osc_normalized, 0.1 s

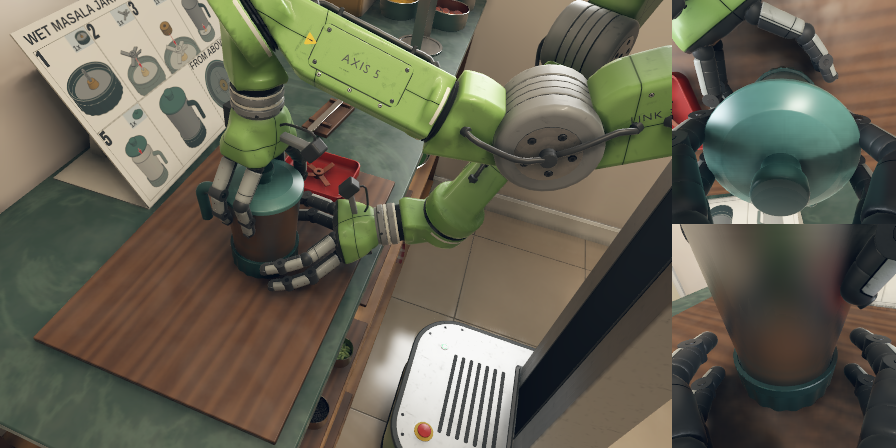R 478 236 44, 90 35 -27, 37 -93 0, 119, tips 18 -67 147, 18 67 147, -18 67 146, -18 -67 147. L 495 242 122, 1 -2 -100, 20 98 -1, 87, tips 18 50 146, 18 -52 146, -18 -52 146, -18 50 146. Base. Camera 262 664 568, 20 -67 -71, -93 -35 7

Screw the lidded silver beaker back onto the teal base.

[0.000, 0.000, 0.000, 0.000, 0.000, 0.000, -0.88, 0.000, 0.000, 0.000, 0.000, 0.000, 0.000, 0.000, 0.000, 0.000, 0.000, 0.000, 0.000, 0.000, 0.000, 0.000, -0.003, 0.000, -0.029, -0.13, 0.004, 0.003, 0.006, 0.000, 0.000, 0.000, 0.000, 0.000, 0.000, 0.000, 0.006, 0.000, 0.000, 0.000, 0.000]
